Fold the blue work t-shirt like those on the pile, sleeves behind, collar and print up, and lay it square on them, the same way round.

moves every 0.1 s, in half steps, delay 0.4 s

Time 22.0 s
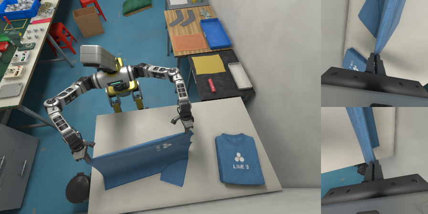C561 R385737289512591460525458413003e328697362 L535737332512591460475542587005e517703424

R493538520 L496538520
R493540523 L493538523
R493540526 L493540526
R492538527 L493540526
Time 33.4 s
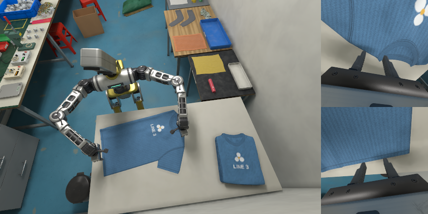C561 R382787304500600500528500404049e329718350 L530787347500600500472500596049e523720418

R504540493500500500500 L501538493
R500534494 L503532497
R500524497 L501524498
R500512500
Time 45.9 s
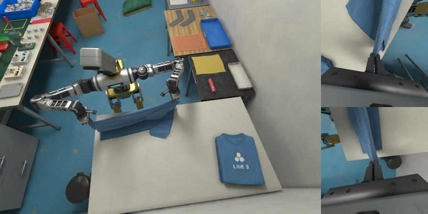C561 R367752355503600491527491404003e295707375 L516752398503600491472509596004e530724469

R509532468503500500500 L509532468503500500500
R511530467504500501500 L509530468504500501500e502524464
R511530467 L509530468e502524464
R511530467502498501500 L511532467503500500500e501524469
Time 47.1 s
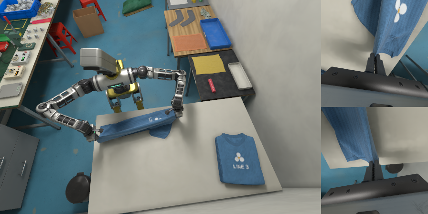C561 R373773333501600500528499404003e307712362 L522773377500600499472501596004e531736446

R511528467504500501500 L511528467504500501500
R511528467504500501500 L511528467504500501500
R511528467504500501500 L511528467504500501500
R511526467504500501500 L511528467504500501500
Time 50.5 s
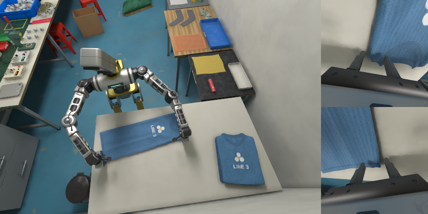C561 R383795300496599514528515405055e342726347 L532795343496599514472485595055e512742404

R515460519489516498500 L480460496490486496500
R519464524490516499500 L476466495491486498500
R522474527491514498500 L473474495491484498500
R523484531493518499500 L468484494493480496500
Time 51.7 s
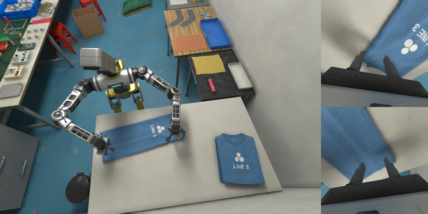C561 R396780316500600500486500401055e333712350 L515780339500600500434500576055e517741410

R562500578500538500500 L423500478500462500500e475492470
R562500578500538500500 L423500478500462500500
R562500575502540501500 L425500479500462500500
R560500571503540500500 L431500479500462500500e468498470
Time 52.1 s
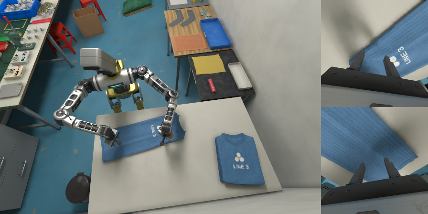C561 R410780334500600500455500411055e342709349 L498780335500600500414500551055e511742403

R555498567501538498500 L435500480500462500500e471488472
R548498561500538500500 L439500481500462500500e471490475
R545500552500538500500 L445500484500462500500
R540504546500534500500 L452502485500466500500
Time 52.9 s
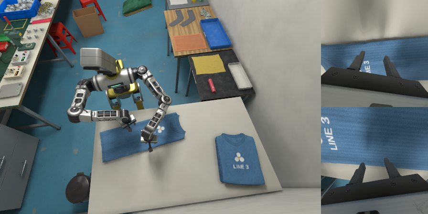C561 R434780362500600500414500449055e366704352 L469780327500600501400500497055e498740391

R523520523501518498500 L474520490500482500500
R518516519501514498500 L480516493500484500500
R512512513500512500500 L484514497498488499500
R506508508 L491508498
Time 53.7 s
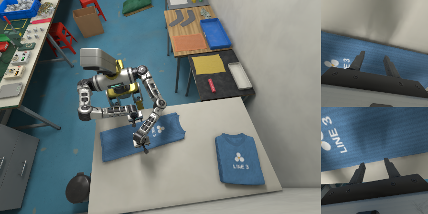C561 R443786372500600501404500471055e377706355 L458786324501600500404501472055e490743387

R500506500 L500504500
R501516498498502499500 L500514500
R501522498 L501522498
R500524500 L501524498
R500524500 L500524500
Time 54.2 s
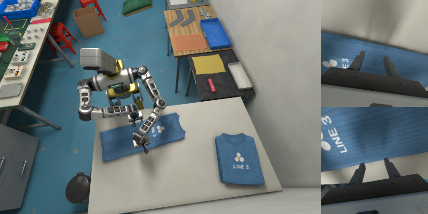C561 R443786373500600501404500471055e378706355 L458787323500600500404500472055e490743387

R500524500 L500524503
R500524500e509506502 L500524500
R501524498 L501522498
R501524498 L500524500
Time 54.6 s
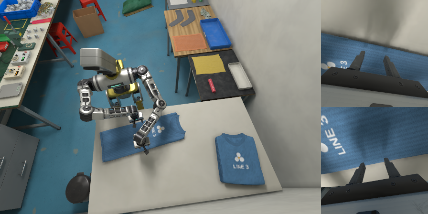C561 R443791372500600500404500472055e379709355 L458791323500600500404500472055e490745388

R501524498 L500524500
R501518498 L500518500
R500508500
hold
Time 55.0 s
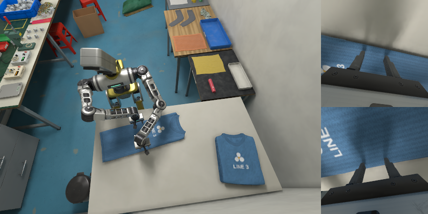C561 R443796372500600500404500472055e381711355 L458796323500600500404500472055e489748388

hold
R500502500 L500502500
L500506500
R500502500 L500508500
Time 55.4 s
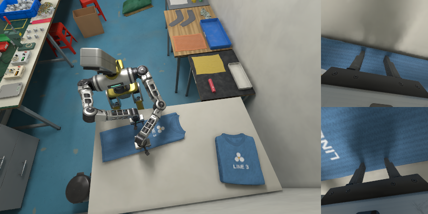C561 R444799372500600500404500472055e381712355 L458799323500600500404500472055e489749389

R500502500 L500508500
R500504500 L500508500
L500508500
L502510501501500498500
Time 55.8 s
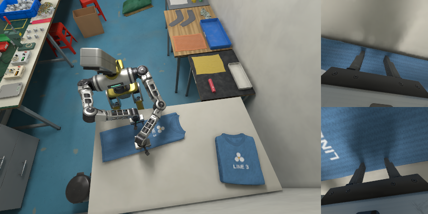C561 R444800372500600500404500472055e381712355 L458800323500600500404500472055e489749389

R500502500
R500504500
hold
hold
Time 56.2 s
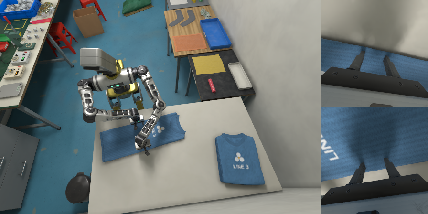C561 R444800372500600500404500472055e381713355 L458801323500600500404500472055e489749389

R500502500
R500504500 L500510503
R500504500
R501504498
R500504500
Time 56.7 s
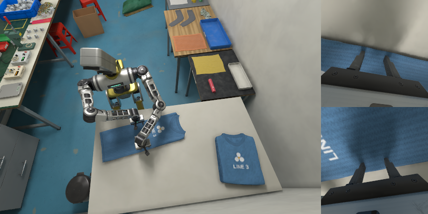C561 R444801372500600500404500472055e381713355 L458801323500600500404500472055e489749388

R500504500
hold
hold
hold
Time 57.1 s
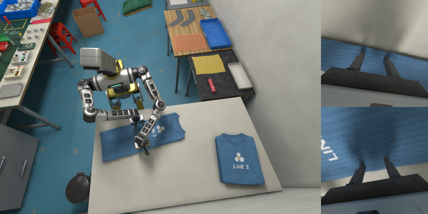C561 R444801372500600500404500472055e382713355 L458801323500600500404500472055e489749389

R500504500
R500506500
hold
R500506500
R500508500
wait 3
L502512501
hold
hold
R500508500500500500490 L500510503502500501490
R500508500500500500490 L500510503502500501490
R500508500500500500490 L502512501501500498490
R498506499500500500490 L502510501501500498490
R498508499500500500490 L502510501503500500490
R500508500502500501490 L502512501502500501490
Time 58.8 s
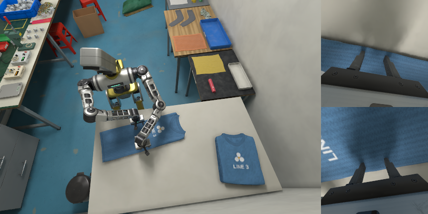C561 R444801372500600500404500472048e382713355 L458801323500600499404500472054e489749389

R500508500502500501490 L502512501500500500490
R500508500500500500490 L502510501501500498490
R498508499500500500490 L503510503503500500490
R498508499500500500491 L503510503503500500491
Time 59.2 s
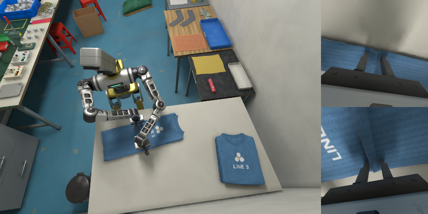C561 R444801372501600499404500472032e382713355 L458801323500600500404500472035e489749388

R498508499502500501493 L503512503503500500492
R497508500502500501495 L502510501501500498495
R497506500500500500495 L502510501500500500495
hold
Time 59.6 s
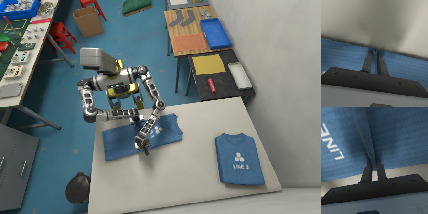C561 R444801372501600500404501472010e382713355 L458801323500600500404500473010e489749389

R497508497
hold
hold
hold
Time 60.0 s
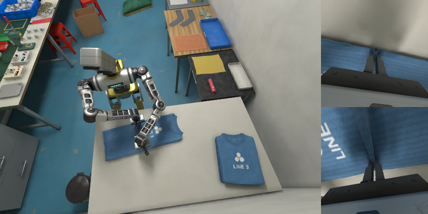C561 R444801372501600500404501472006e382713355 L458801323500600499404500473008e489749389

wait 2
R496496499500500503500 L504502501503498500500
R494486500502500504500 L504492501504498498500
R497474500 L502478501
R500464500 L500464500
R500454500 L501452498
R500446500 L501446498
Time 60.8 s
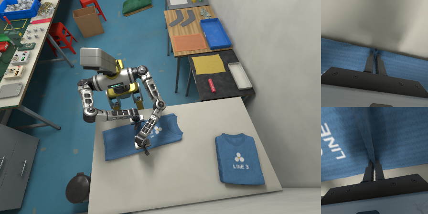C561 R443800372500600500404500472006e381713355 L458801323500600500404500472008e489749388

R500440500 L500440500
R501436498 L498436499
R500436500 L498436499
R500438500 L498436499
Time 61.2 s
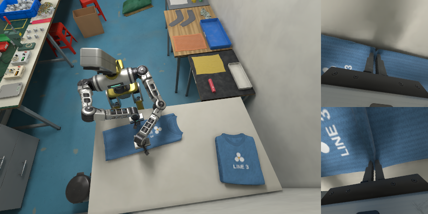C561 R443793372499600500404500472006e380709355 L458794323501600501404501472008e489746388

R500436500 L500436500e504452495
R501434498499500502500 L500434500e507438498
R502434501 L501432498500500503500e504440498
R502434501500502503500e499484507 L500432497e498442499
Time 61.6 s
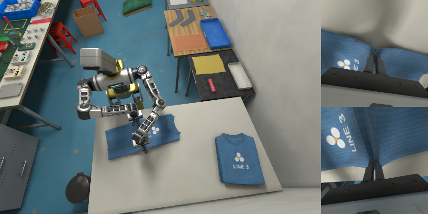C561 R443780372500600500404500472006e377702356 L458780323501600501404501472008e490739386

R500432500e495472514 L498434499e497440500
R500432500500500503500 L498432499499500502500e496442505
R500434500 L500432500499500504500e493446502
R501438498499500504500 L500436500499500504500e492452503
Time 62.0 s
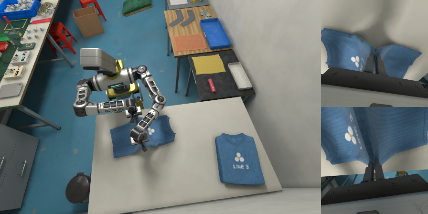C561 R444764372499600500404499472006e375695358 L458764323500600501404500472008e490724385

R500438497498498506500 L501440498499498504500
R497440500498496506500 L503440500498496506500
R496442499496492507500 L504440501496494507500e496460507
R493444496495490509500 L509442502498490509500e501462514
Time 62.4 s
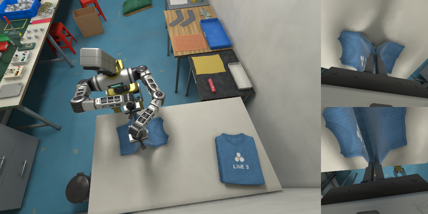C561 R444749372497600500404497473006e374688362 L458749323498600500404498472008e489713386

R490444496494488510500 L513444503496486510500
R487446497492486512500 L512446505495484512500
R487450497492484512500 L512450505495484512500
R487452494494482510500e503474527 L513452506495484512500
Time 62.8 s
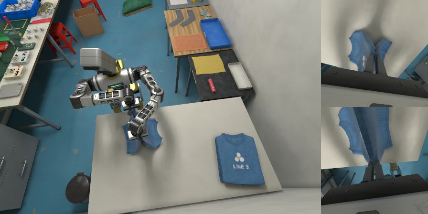C561 R443737372493600497405492470006e376684365 L458738323494600499405494469008e488707387

R487456491492480509500e499466534 L514456505494482510500
R487458491489478509500e497464534 L516458506494480510500
R486460488489476509500e492466533 L516460509492476509500
R483460486491474508500e488470532 L519460509492474509500
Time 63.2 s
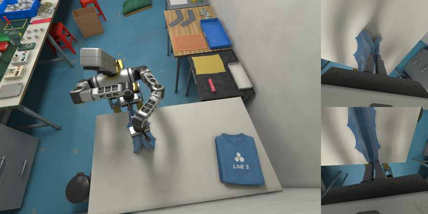C561 R440724371484598490410482459006e377678371 L461725324485599494411484458008e490701390

R482462481491472508500e483472528 L521462510489474509500
R482464479489472506500e482478521 L519464511489472509500
R484466478488470505500e479478518 L521466513491470508500
R484470478488468505500e476478519 L519468514490470505500
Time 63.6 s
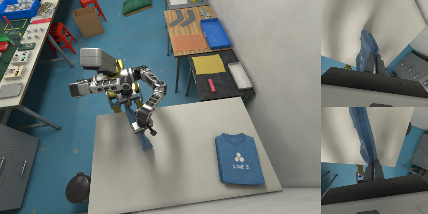C561 R438716369481596482419474448006e377672377 L464717325480597487419476447008e494698393

R484470476488468505500e473482513 L518470516490470505500
R486472474489470504500 L517474514490470505500
R487474475489470501500 L517476514490470505500
R490476475489470501500 L514476515492472503500
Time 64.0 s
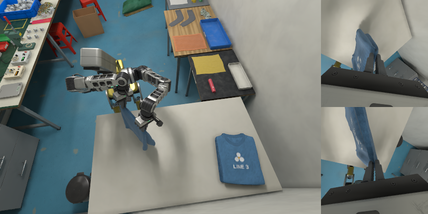C561 R434709365481594470433466434006e373667382 L469709328477594475433467434008e500697399

R490478475489468501500 L511476518490472502500
R491478474490468499500 L513478519490470502500
R492480472490468499500 L511480518492470503500
R494482471490468496500 L510480516492470501500
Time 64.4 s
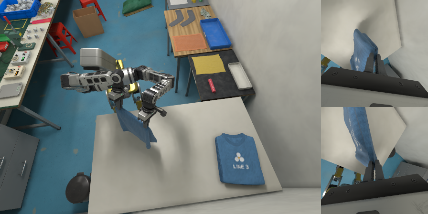C561 R431703359487590458450458424006e366664383 L473703331481591464451459423008e506696405

R497484470490468496500 L508484518493472499500
R497484470493470496500 L505486518493474499500
R498488475494474498500 L505488515494476500500
R499492480494480498500 L505490512494480500500
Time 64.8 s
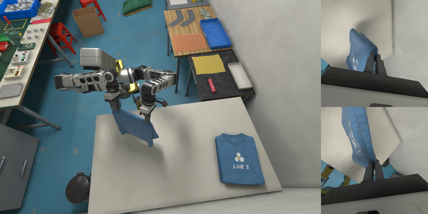C561 R429698353499586450469452418006e359664381 L475698335488588454470453417008e510694410

R499494486495484496500 L502494510497486500500
R501496490497488497500 L502496507498490499500
R500498494 L500498503498494499500
R501498498500498500500
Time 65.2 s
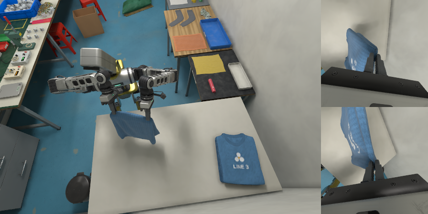C561 R428695347514583446488447416006e350667377 L477695339499585447488448416007e511692414

hold
hold
hold
hold
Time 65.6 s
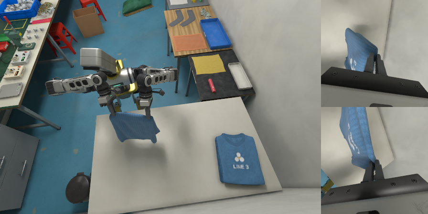C561 R428694345518582445493445416006e348668376 L477694340503584446493446416007e511691415

hold
hold
hold
hold
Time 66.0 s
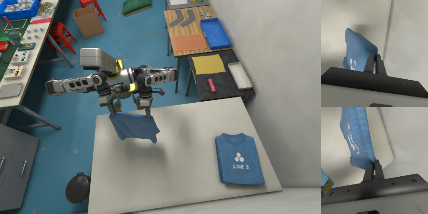C561 R428694345519582445493446416006e348668376 L477694340503584446493446416007e511691415

hold
hold
B500500501
B499500505
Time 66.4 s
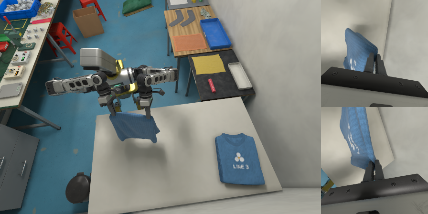C561 R428694345519582445493446416006e348668376 L477694340503584446493446416007e511691415

B498500512
B498500520
B497500527
L502500501 B496500535
B494500542
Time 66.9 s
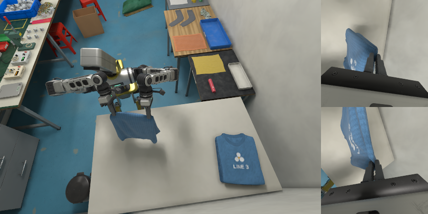C561 R430694346520582446495446416006e349668375 L479694342504584446494446416007e512691417

B493500548
R502500501 B493499554
L502500501 B493499560
B492499565
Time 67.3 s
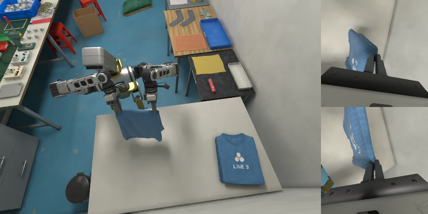C561 R439694351525582448503446416006e356668372 L489694352510584447503446416007e514691430

B491500569
R500498503 L500498503500498500500 B490500573
B490499577
B490499580
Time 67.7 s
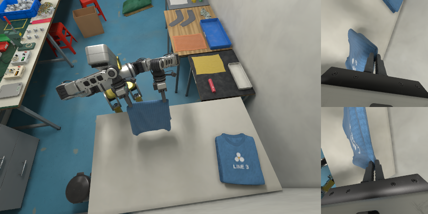C561 R455694362534582453518446418006e370668368 L504694372519584449518446418007e514691454

B490499582
B490499583
B489499583
B489500583
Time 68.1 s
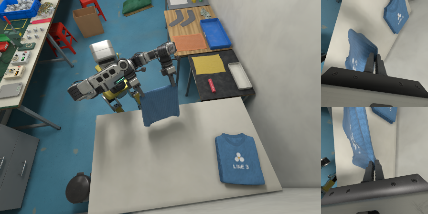C561 R470694379542582461534446423005e383668368 L515694398529584454535446423007e511691476

B489500582
R500500500500498500500 B490499581
B490499579
B491499576
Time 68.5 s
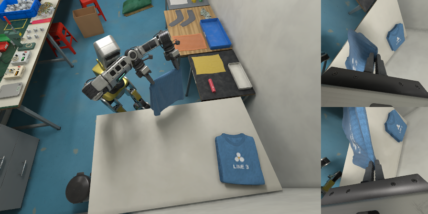C561 R485694406552582474554446436005e406668371 L523694437541584464555446436007e494691515

B491499572
B491499567
B492500562
B493500557
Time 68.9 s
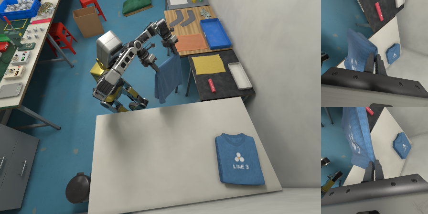C561 R490694428556582486567446449005e419668377 L521694467547584474567446449007e479691534

L501500498 B493500552
B494500546
B495500539
B496500532
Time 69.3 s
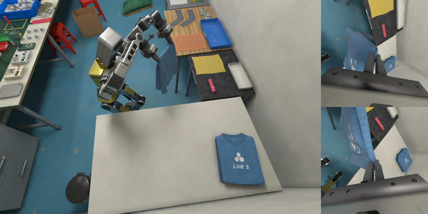C561 R491694452558582499576446465005e435668388 L512694497552584484577446465007e454691555

R500500497 L501500498 B497500524
B498500517
L501500496 B499500509
R501500498500502500500 L501500498 B502500503
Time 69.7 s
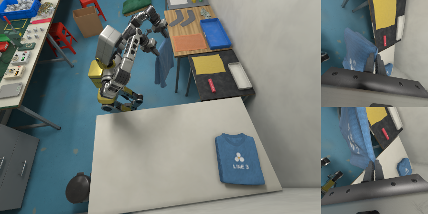C561 R489694466557582506580446475005e441668395 L505694512553584491580446474007e440691563

B509500500
R501500498500500500500 B519500500
B530500500
B539500500
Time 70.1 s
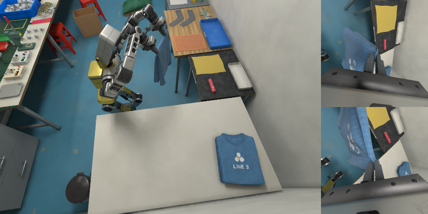C561 R488694469557582508581446477005e443668396 L503694516554584493581446477007e436691564

B548500500
B555500501
B561500501
B565500501
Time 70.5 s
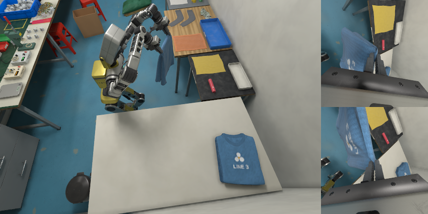C561 R500694470557582508581445477005e454668397 L515694517554584493581446477007e448691565

B567500500
B567500500
B565500501
B562500501
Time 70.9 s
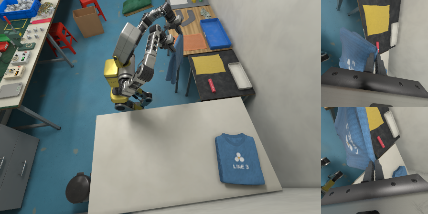C561 R522694472557582508581446477005e473668399 L537694519554584493581446477007e467691567

B558500500
B552500500
B544500501
B535500501
